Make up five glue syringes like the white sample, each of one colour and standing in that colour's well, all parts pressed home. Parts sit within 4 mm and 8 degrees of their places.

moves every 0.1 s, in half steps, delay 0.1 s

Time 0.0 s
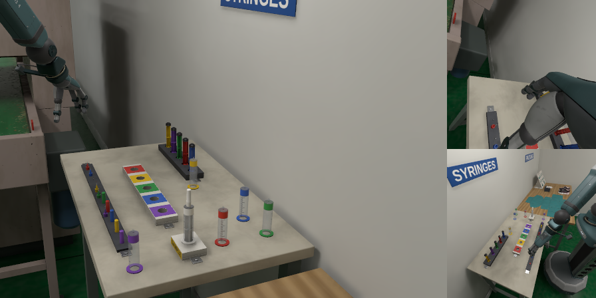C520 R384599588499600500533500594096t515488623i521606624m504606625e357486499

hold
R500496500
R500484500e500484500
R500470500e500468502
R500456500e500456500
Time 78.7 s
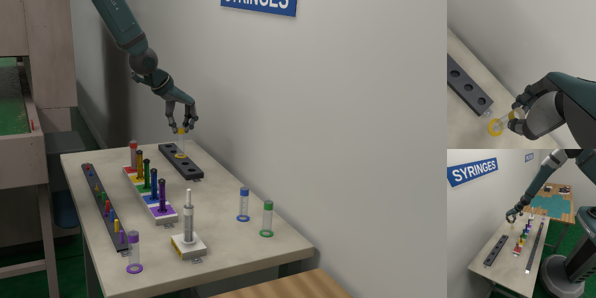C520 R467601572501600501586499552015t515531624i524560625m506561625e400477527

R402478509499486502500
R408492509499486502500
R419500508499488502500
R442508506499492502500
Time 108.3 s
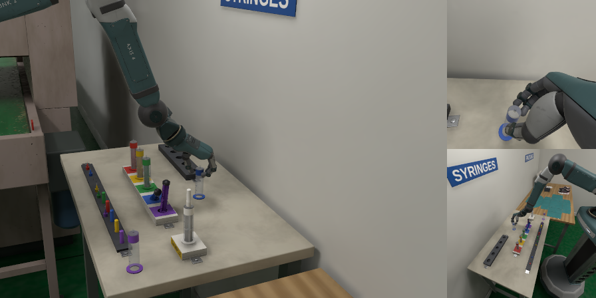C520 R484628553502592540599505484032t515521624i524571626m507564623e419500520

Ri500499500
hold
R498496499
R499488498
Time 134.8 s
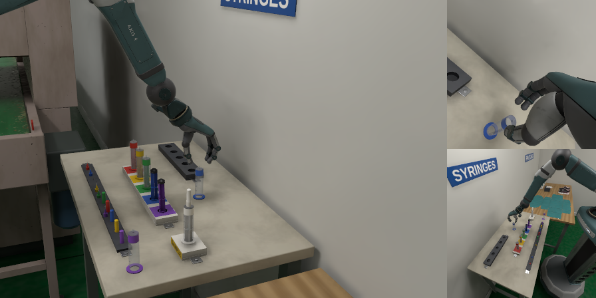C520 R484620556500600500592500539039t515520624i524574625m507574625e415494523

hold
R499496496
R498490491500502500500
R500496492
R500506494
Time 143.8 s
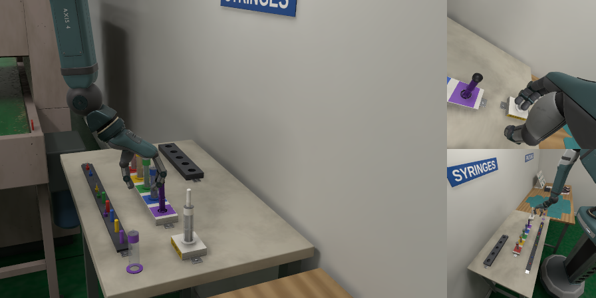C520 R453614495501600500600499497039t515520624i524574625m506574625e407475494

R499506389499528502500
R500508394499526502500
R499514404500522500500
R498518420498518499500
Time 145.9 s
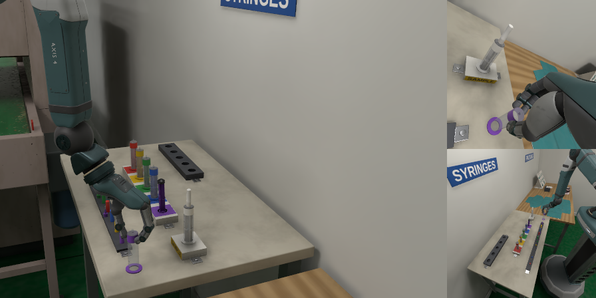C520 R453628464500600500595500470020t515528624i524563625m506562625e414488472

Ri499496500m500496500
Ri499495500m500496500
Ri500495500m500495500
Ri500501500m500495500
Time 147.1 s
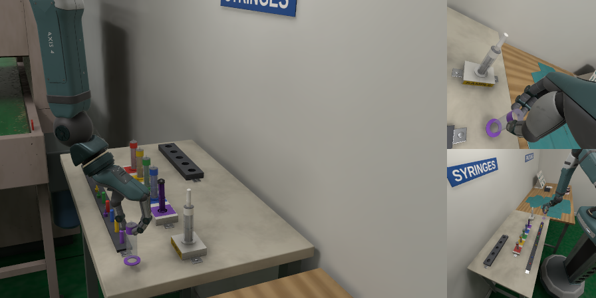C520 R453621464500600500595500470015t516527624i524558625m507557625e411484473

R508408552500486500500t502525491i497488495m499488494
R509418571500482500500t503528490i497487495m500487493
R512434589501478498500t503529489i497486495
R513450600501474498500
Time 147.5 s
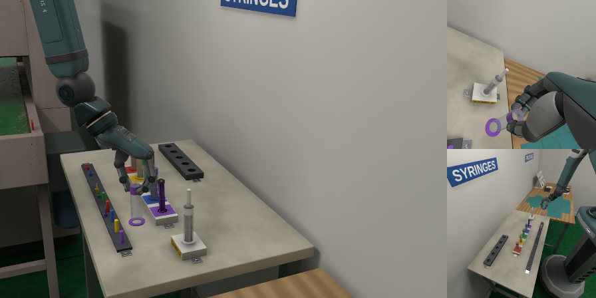C520 R454603476501600500598499481015t515528624i524557625m507557625e399469482

R515466606501472498500i496486494m498486493
R516476611501472498500
R517486615501472498500
R517492615500472500500
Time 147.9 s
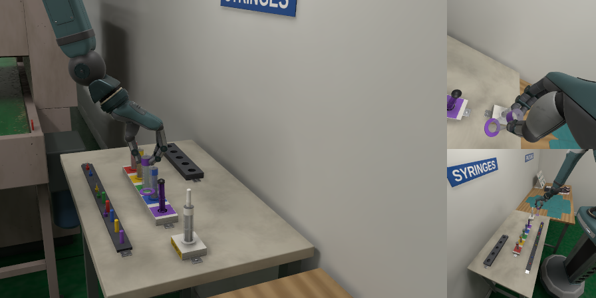C520 R457596497503600500600497501015t515528624i524558625m508557625e393463492

R514498608502476501500
R512502595502478499500
R509508571501484498500
R505512547501490498500
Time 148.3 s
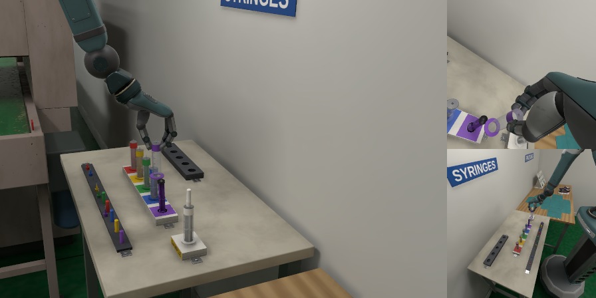C520 R460596517503600500598497518015t515528624i524558625m508557625e393464501

R503508526
hold
hold
R498500499500500500500
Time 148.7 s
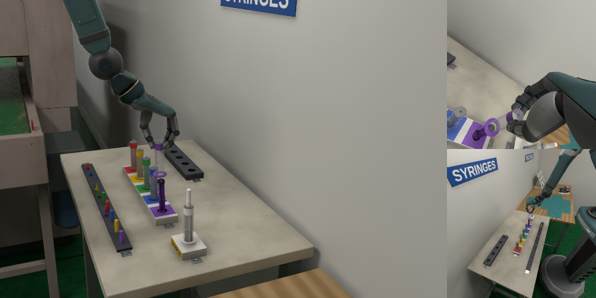C520 R461597522504600501598496521015t515528624i524558625m508557625e395466504

R500502500
R504504501496496501500t504529489m497485492
R506506502494490500500
R506508502494492498500
R502510501
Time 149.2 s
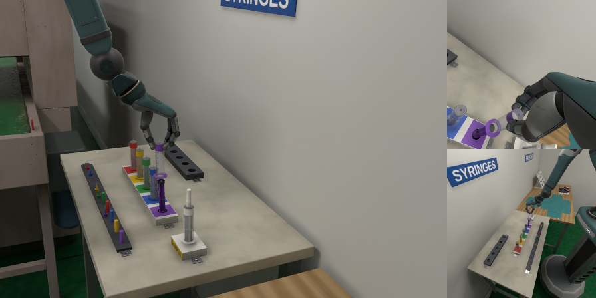C520 R461598522503600498597497524015t516528624i524558625m507557625e396466504

R500512500
R500514500
R500514500
R500512500
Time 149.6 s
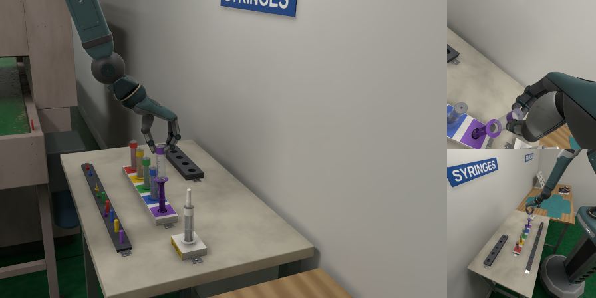C520 R462600522504600497597497526015t516528624i523558625m506557625e398468505

R500512500
R500512500
R500508500t501529489
hold
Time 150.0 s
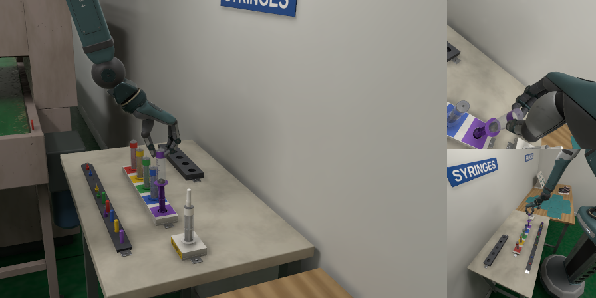C520 R462603522504600497597497526015t517528624i523558625m506557625e400470505

hold
R502508499
R503520497t503534486i497482493m499484491
R502534499t503535485i497482492m499483490
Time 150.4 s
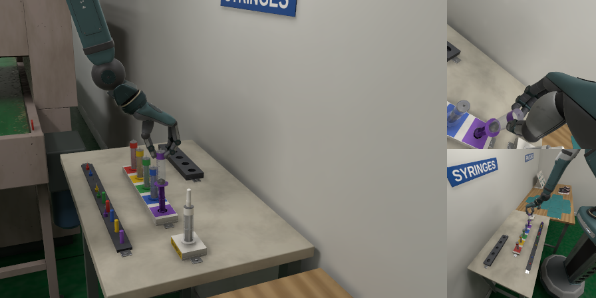C520 R462604522504600497597497525014t516528624i523558625m506557625e401470506

R502544501
R502552501
R502552501i495482492m502486492
R502542501m503488493
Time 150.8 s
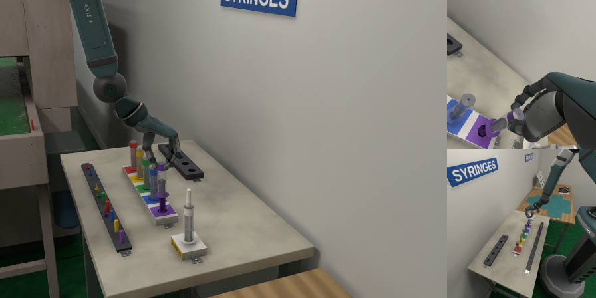C520 R462613522504600497597497525011t515529624i525558625m502554623e407477507

R500532500
R498528499i495479490m500486492
R498528499
R500528500
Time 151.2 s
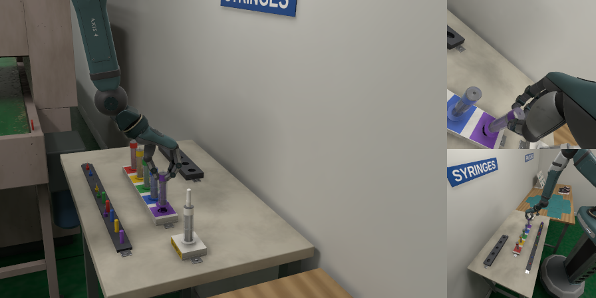C520 R462619522505600498597496525012t515530623i522560626m502554624e412482508

R502522499t501532486i503474489m504488493
R501518498
R499518498t497533486m503491495
Ri495478490
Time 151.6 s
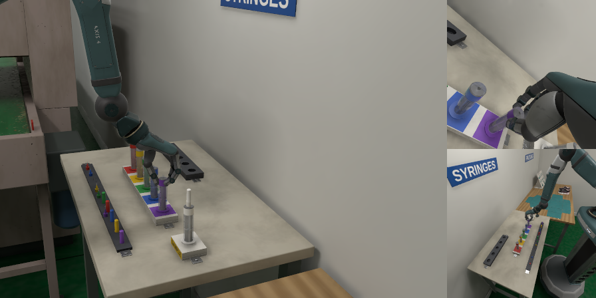C520 R462623522504600498597496525011t518530623i525560626m503552623e414485508

R500516500t503534485i493482492m501488493
hold
hold
R500508500t505525491i497486495m504488494
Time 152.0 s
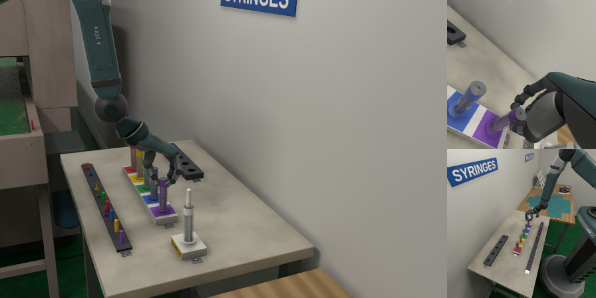C520 R462623522505600498597496525010t512531623i525559625m501554623e414486508

R500502500t501509498i500494498m502496498
R500502500499500502500t499499500i501500500m500501500
Rt499497500i500502500m498502500
Rt499495500i500504500m498504500
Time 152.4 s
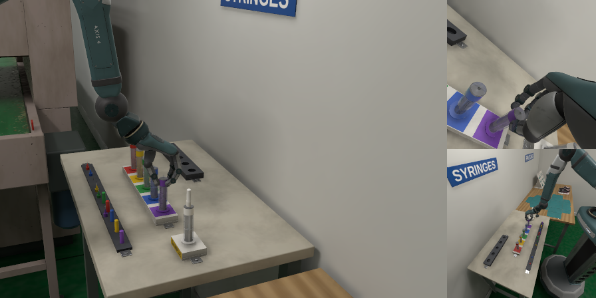C520 R462623522504600497597497526013t512530623i526560626m502555624e414485508

R501498498t501488500i501515499m498516500
R501482498t503488501i499515499m503518501
R498464499t503494501i498510500m505513501
R498456499501502502500t502500501
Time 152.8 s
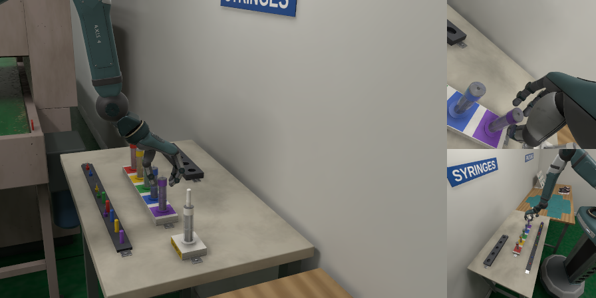C520 R463622522504600497597497526035t513520623i526571625m500568624e413484508

R500456500503506503500m504501501
R502468501505506506500i500499500
R502480501503506505500i500499500
R502490499503504503500
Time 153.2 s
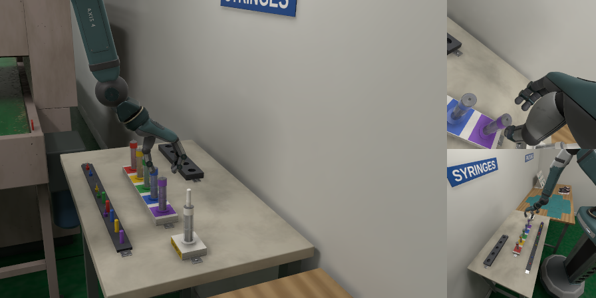C520 R462613522502600499597499523040t515520624i524575625m506574625e408477507

hold
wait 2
Rt501499500i500502500
Rt500492502i498510502m500490495
Rt500481501i495521501m499478479
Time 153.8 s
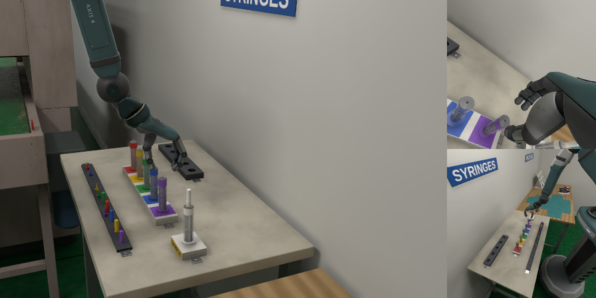C520 R463612522500600500598500520039t515520624i524574625m506574626e407476507

Rt500473499i495527499m500471460
Rt500475497i494522496m500480456
Ri495512497
Rm501498489
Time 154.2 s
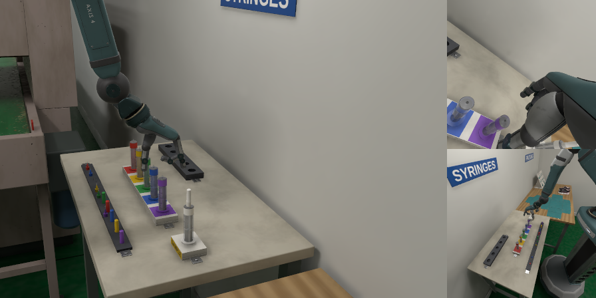C520 R462612522500600500598500521063t515495625i519602625m505545588e407476507

Rm500500496
hold
hold
R497500503t500502501i500499501m500500499
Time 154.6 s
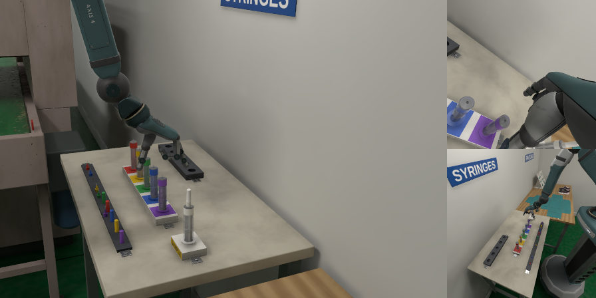C520 R462612522500600500598500521072t515488623i515605624m506543575e407476507

R482498518500494500500t501517502i500488502
R465494534500490500500
R446494555500484500500t501512501i500486501
R434496570500478500500t500505500i500489500
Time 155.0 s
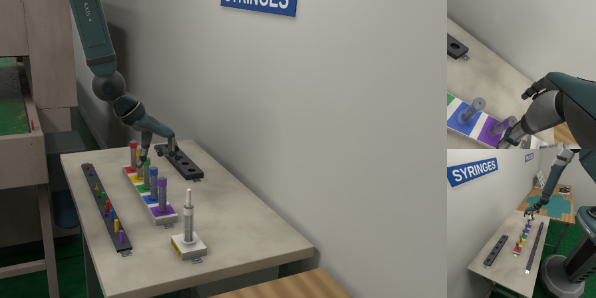C520 R458611527500600500597500525054t515500625i515594626m506543574e405475508

R425498578500474500500i500490499
R422500582499474502500t499501498i500490500
R422502583501474502500t500506499i500489500
R424502584502472501500t500509499i500488500
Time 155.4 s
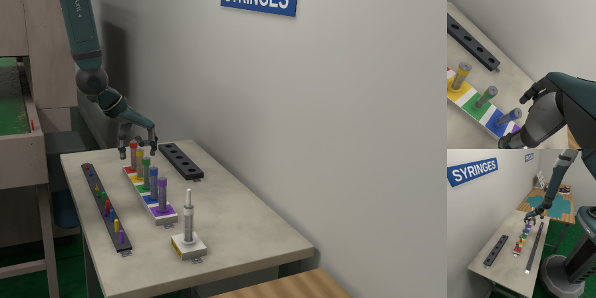C520 R442611542500600499590500543043t515504625i515581625m506543574e400473517

R422504583500470500500t500510500i500488500
R421506585500470500500t500510500i500494500
R419508585501470502500t500510500i500495500
R419510585502470501500t500510500i500496500
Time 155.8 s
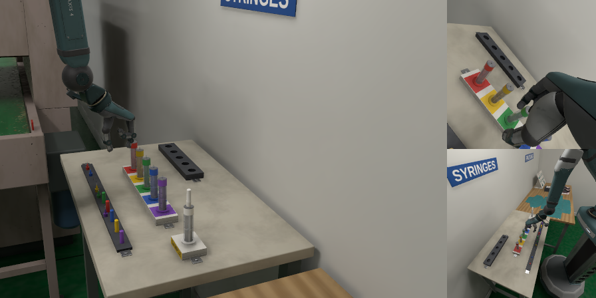C520 R426612559500600499579500561026t515516625i515570626m506543574e394473528

R422514583502470501500i500499500
R422516582502470501500t500502500i500494499m500500499
R422522582499472502500t500504500i500499500m500501500
R420528581499472502500t500503499i500495499
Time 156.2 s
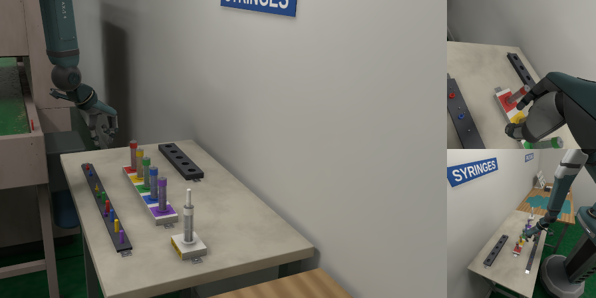C520 R411615575501600500564500577017t515523625i516566625m506543574e387475539

R423540578502472501500t501509498i501493498m500500498
R429550571502476501500t500502500i500499500m500500501
R444558557502482501500i499503501
R459562540502488501500
